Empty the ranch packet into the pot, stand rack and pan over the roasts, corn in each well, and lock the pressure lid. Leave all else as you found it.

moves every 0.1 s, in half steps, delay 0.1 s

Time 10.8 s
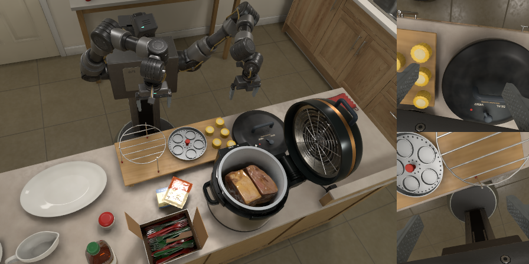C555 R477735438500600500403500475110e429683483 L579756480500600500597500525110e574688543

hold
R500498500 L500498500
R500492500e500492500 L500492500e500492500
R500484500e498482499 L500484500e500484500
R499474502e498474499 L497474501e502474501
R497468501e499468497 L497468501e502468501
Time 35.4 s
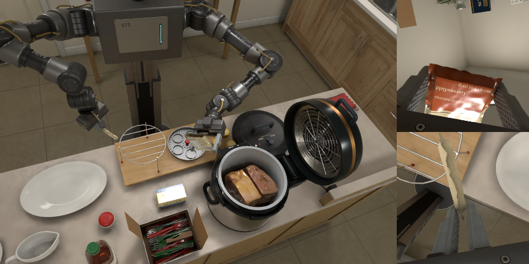C555 R424745413511599510447514417012e364647419 L529718377476501403588457478079e597703481

R430602519491476506500e453588488 L617490457487458476500
R442610514490476505500e465598488 L617494461488460474500
R453618511490478505500e477600488 L617496465494460468500
R464620509491478506500 L611498471498464461500
R476620504492480505500e504604489 L600498481505470454500
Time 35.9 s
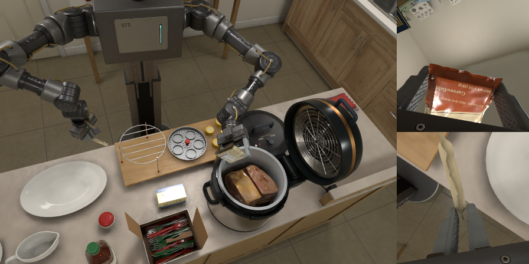C555 R407774417504600504465505406012e353670416 L559715367511493401575435513079e596704481

R487618502492482505500e506604494 L591504492510476445500
R492608502493488503500e514588497 L578506503515484441500
R496594502496492502500 L565506509518492439500
R500572500 L554508514522496441500
R500556500 L546508516522500441500
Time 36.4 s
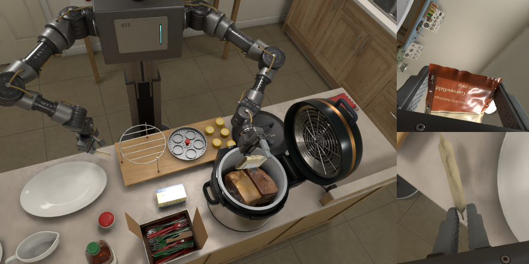C555 R404802418500600500477500403012e355694414 L580717366523494403531406513079e599699483

R500540500 L537508516522500441500e517466522
R500528500 L530508511522500441500e512466519
R500514500 L519506507521500445500e508472510
R498504499500500500510 L511504504517500452500e503476507
L505504503516500454500e500478500
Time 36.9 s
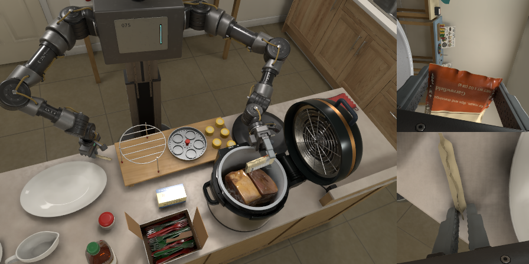C555 R404810418500600500477500403012e357701415 L588719369522502402479402493079e603691488

L500502500518500455500
L494500499518500455500
R499498502 L492500498517500456500
R500488500 L492500498515500455500e494476487
R500474500 L492502498516500454500e496482488
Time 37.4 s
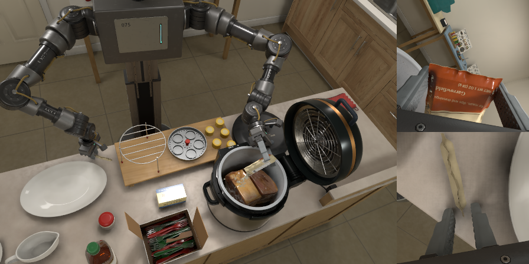C555 R404809418500600500477500403022e357701415 L588719369524508403442421480079e603686487

R500450500 L492500498516500454500e498492492
R502428501 L492498498518500455500
R499410502 L494498499517500456500
R496400502e482428506 L493500500516500454500e495488490
R493398500e480420509 L491500499516500454500e495498490
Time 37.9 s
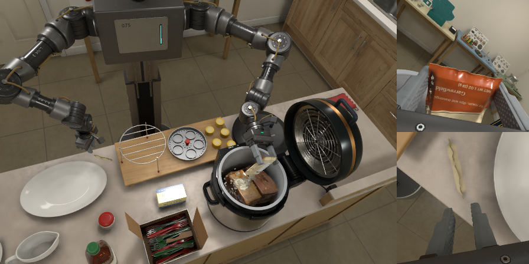C555 R404792418500600499477500403022e354691415 L586720368528512405416455470079e601682485

R488400500 L490498497517500456500
R478400501 L493500496515500464500
R471398501 L496498500511500474500
R462398501 L497500501507500485500
R454396503e444432550
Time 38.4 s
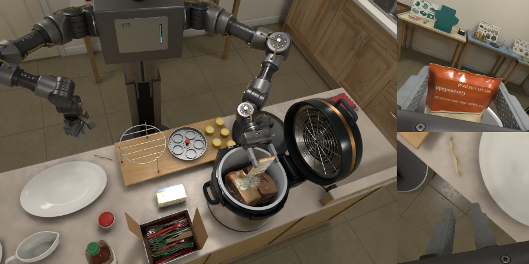C555 R399766418500600499477500403022e346672420 L584719368532514406406488467079e599679482

R445396502e435440561
R438398502e439436570
R431402503e436444578
R426408502e442450580
R433420502e452462572
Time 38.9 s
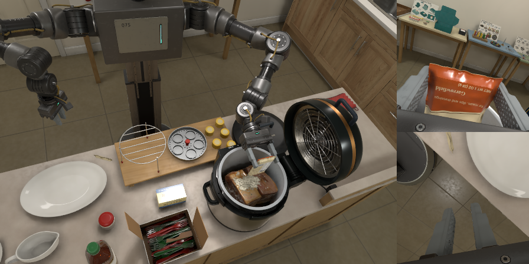C555 R384739418500600499477499403022e330656437 L584720368532514406406489467079e599679482

R443432501e465466561
R461454500e481478540 L500500500
R478472498e489488522
R489486498
hold
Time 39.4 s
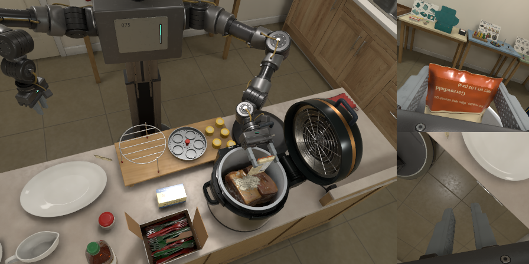C555 R372726419500600500477500403022e321649450 L584719368532514406406489467079e599679482

R500500500
hold
hold
L500498500495500509500
L500498500490498520500
L498496499482498541500
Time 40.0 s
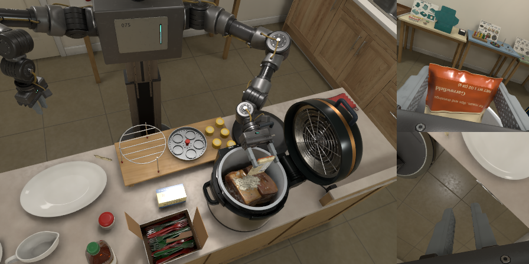C555 R372726419500600500477500403022e321649451 L584719368531514406407487467079e599679482

L496494500476498558500
L497492501472498570500e512532512
L496490500469500575500e507532511
L490492501471500578500e506532513
L480496502476500579500e504530509
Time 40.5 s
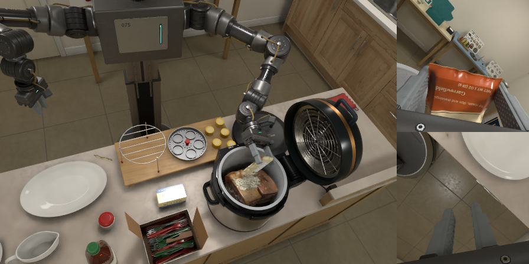C555 R372726419500600500477500403022e321649450 L583718367527509404428435474079e601687485

L465500504483500578500e502526508
L448504508489500575500e500520504
L427512517499498572500e497514498
L409518520509496566500
L396524521519494554500
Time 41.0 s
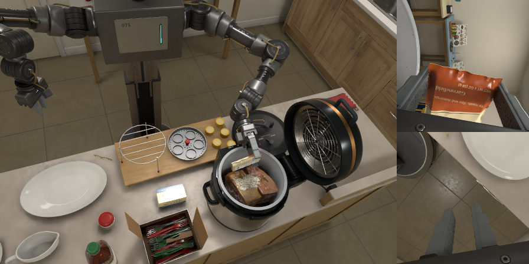C555 R372726419500600500477500403022e321649450 L573718369521513403488402484079e601693486

L395526523524494542500
L397526524525494536500e458488437
L401526524526492534500e444474419
L404524524528490531500e423478407
L396528526530488532500e407474399
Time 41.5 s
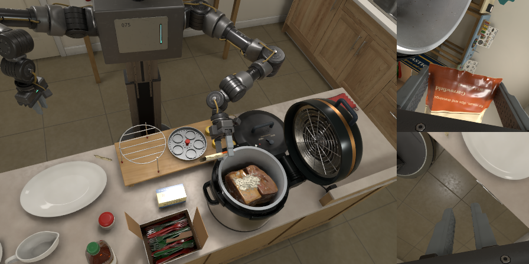C555 R372726419500600500477500403022e321649450 L546725375516538409528410467079e592692473

L386530527533486534500e392440400
L383540527538480534500e381412411
L385552528542476535500e378404427
L399570523544470539500e392430446
L419588514546468540500e413468462
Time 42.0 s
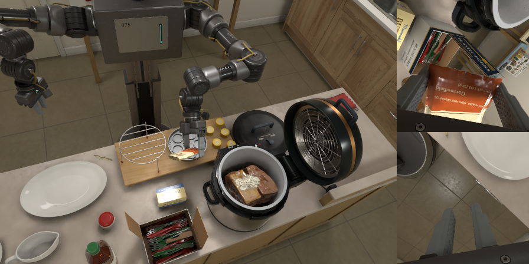C555 R372726419500600500477500403022e321649450 L517734382512567426558435450079e565677450

L450606502547466538500e437500473
L477618491547468535500e455540478
L502624480542468530500e466572482
L518624474538470526500e464578485
L524616475533474520500
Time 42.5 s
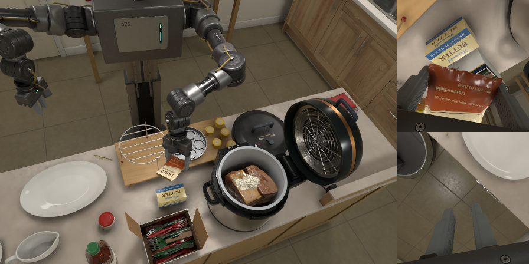C555 R372726419500600500477500403022e321649450 L505762382503593463587479455079e549680443

L524604480529476513500
L517592487521482508500
L511580493511488504500
L508564495
L504548498502498501500
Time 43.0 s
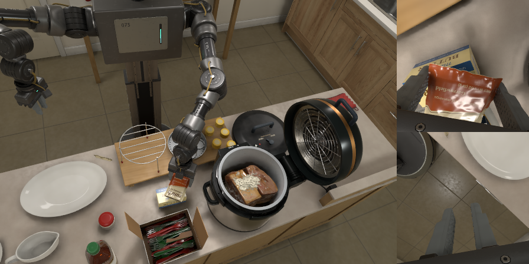C555 R372726419500600500477500403022e321649450 L510788377497599485595498470079e534698440

L503534499
L502524501
L500512500
L500504500498500499531
hold
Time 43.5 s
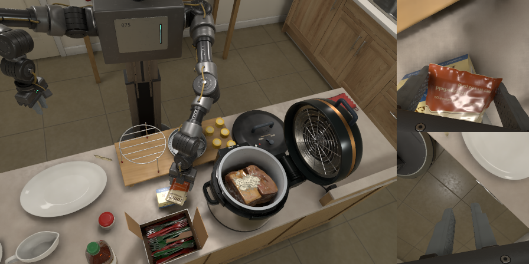C555 R372726419500600500477500403022e321649450 L510797377497599486596499471079e529705441

L502500501500500500500
hold
hold
hold
hold
hold
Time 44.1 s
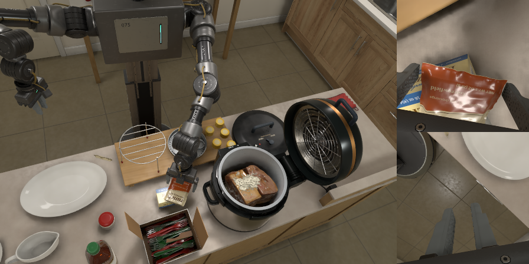C555 R372726419500600500477500403022e321649450 L510797377497599485596499471110e529705441

L500488500
L500474500
L499450502
L497432505500504500497
L488414512500510500500
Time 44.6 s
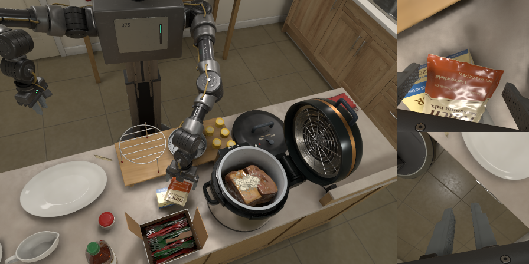C555 R372726419500600500477500403022e321649450 L510789377497599485595499470110e532701440

L477408523501518503495e541434502
L462404536500528504495e543426503
L450404547500538504500e538434507
L439404554499544506495e530428509
L431416561498546508500e524432510
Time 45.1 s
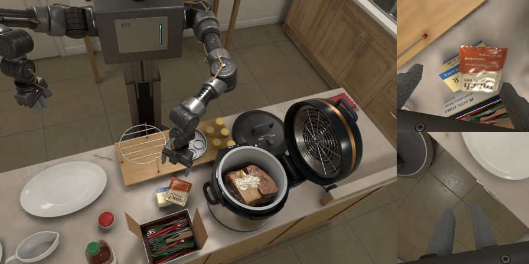C555 R372726419500600500477500403022e321649450 L501765385491599486586500449097e543684441

L422436572496550507495e514444508
L416460578495554509500
L413486578495552509496
L418510574495546509500
L427526566496540507500
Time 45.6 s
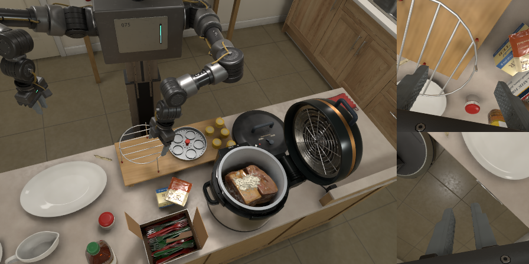C555 R372726419500600500477500403022e321649450 L480754404479597488555501417088e546673443

L443532552494532506500
L462528536495520504500
L476520525498512503500
L488508512
hold
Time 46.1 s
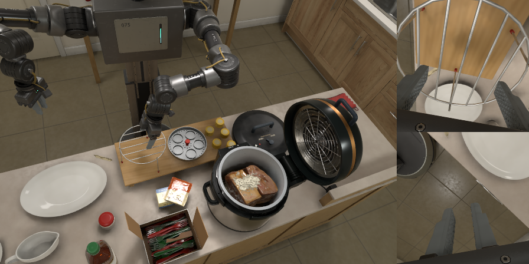C555 R372726419500600500477500403022e321649450 L468760414473596489536500407088e544679441

hold
hold
L498510499
L497520498500502500500
L493532496
L490538494
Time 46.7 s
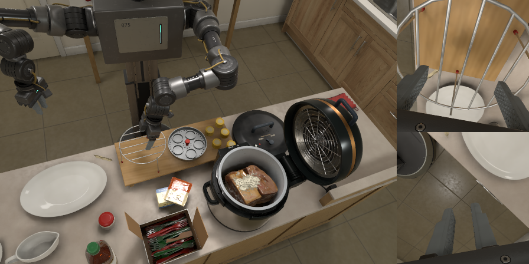C555 R372726419500600500477500403022e321649450 L468763414472596489535500406088e543681441

L490536497e487518494
L492526498
L497512498
hold
L502500501
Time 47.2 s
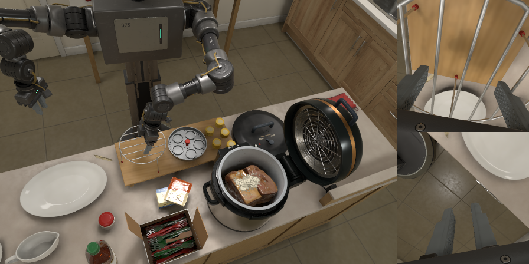C555 R372726419500600500477500403022e321649450 L466770413472596489535500406088e540686440

L502500501500500500474
hold
hold
hold
hold
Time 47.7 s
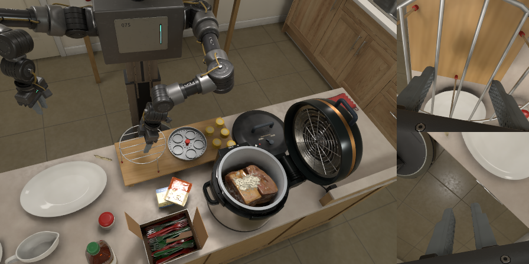C555 R372726419500600500477500403022e321649450 L466770413472596490535500406070e540686440

L500500500
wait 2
L500486500
L503470499501498498500
L513448494501494498500
L527432490501488498500
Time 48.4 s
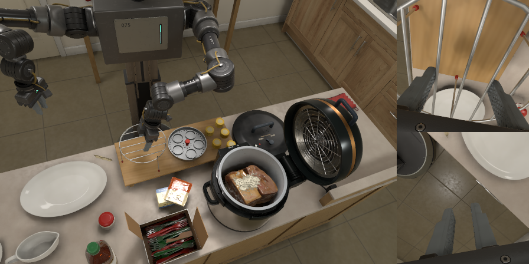C555 R372726419500600500477500403022e321649450 L466766413473596490536500407069e540684440

L550422483504478498500
L568420476504468498500
L580420471505464496500
L584420469505462496500e541436525
L581424470503462495500e532420529
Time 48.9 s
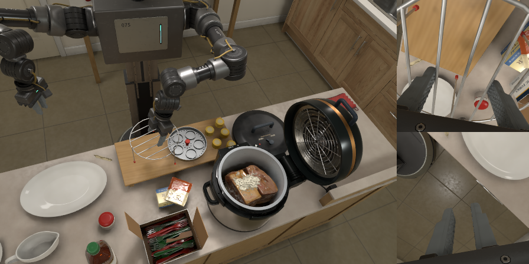C555 R372726419500600500477500403022e321649450 L482746407479597487558502419069e549671444

L579424470502464497500e531428530
L582424468502462497500e529430534
L588430467501460498500e526436534
L591436466499462497500e523446532
L595442466499462497500e518448532
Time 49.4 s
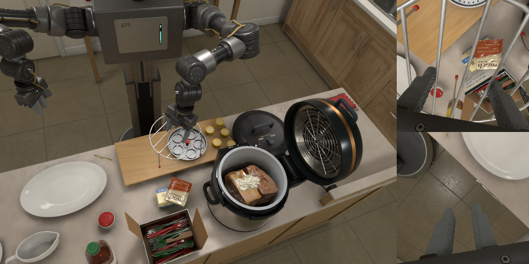C555 R372726419500600500477500403022e321649451 L504727399487598482583501444069e557653452

L598450466499460497500e516458528
L600454462498460496500e512462526
L603464462497460498500e509470520
L603470462497460498500e508482514
L608478460497460498500e506496506
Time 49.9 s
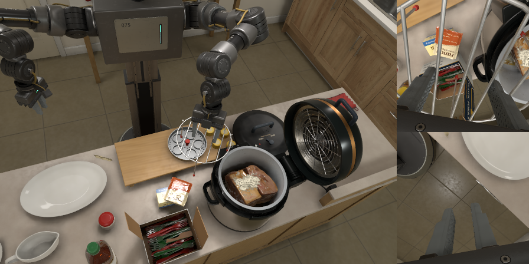C555 R372726419500600500477500403022e321649450 L530715389495597478597499476069e561642459

L608486460497462498500
L608492460496462500500
L611496460496462500500
L608498460494462499500
L605500461494464499500
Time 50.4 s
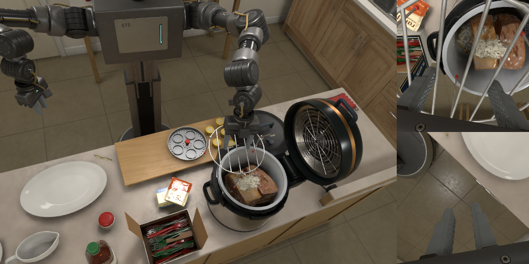C555 R372726419500600500477500403022e321649451 L559713379504597475599499511069e561644458

L602502463494466499500
L588506467494470499500e460542462
L554512477496480500500e473532475
L523518488
L505514499499498497500
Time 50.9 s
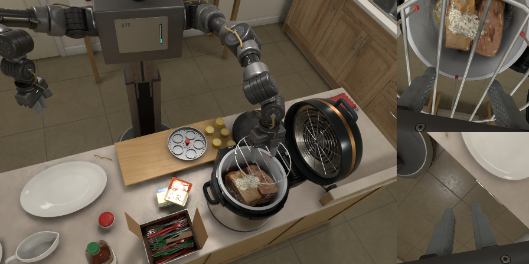C555 R372726418500600500477500403022e321649450 L580714371510596473593500536069e554653451

hold
L499498502500500500500
hold
hold
hold
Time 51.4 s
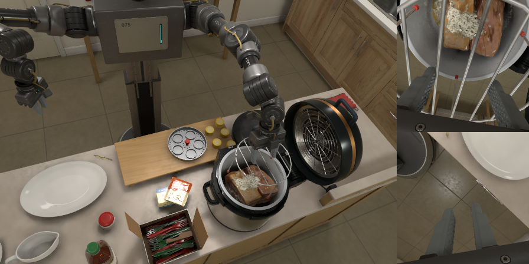C555 R372726419500600500477500403022e321649450 L580715371511596472593500536069e554654450

hold
L501512503
L500526504
L500548504
L501566503
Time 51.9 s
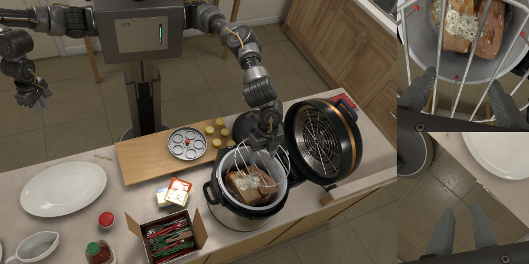C555 R372726419500600500477500403022e321649450 L580719371511596473593500536069e556655451

L501576503
L499574502
L499570502
L499572502
L499570502
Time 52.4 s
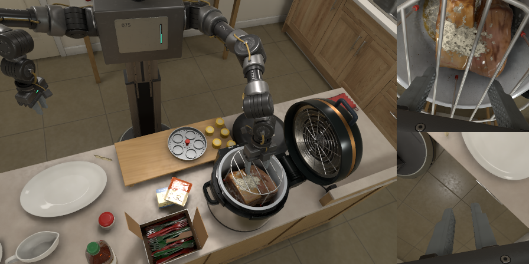C555 R372726419500600500477500403022e321649450 L580739371511596473593500536069e564664451

L500570500
L500566500
L500562500
L499548502e501524498
L499534502
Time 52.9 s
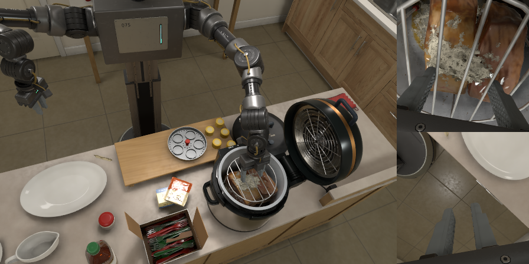C555 R372726419500600500477500403022e321649450 L580757371511596473593500536069e565676450

L499520502
L499514502
L500506500
L500504500500500500510
L502502501500500500508
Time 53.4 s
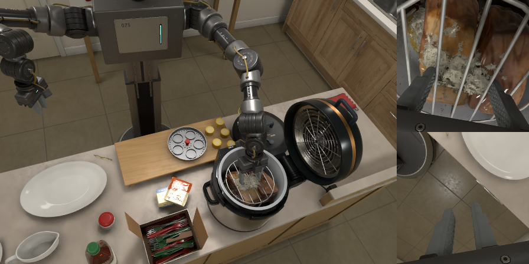C555 R372726419500600500477500403022e321649451 L580761371511596473593500536069e565679450

hold
hold
hold
hold
hold
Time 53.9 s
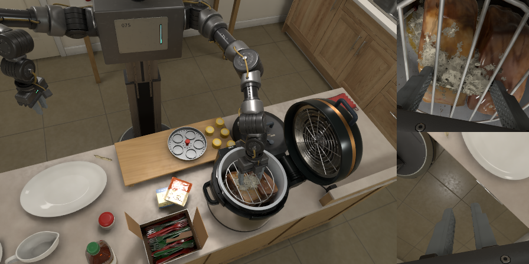C555 R372726419500600500477500403022e321649450 L580762371511596473593500536077e566679450

hold
hold
hold
hold
hold
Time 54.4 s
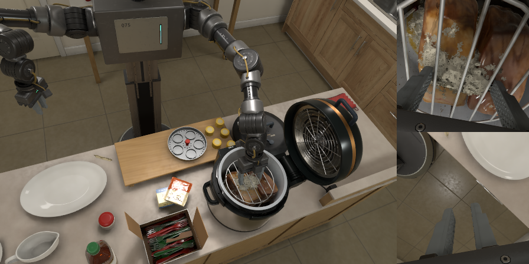C555 R372726419500600500477500403022e321649450 L580762371511596473593500536077e566679450

L500486500
L500470500
L497444501500502500500
L495426504501506498497
L487420513502516497500
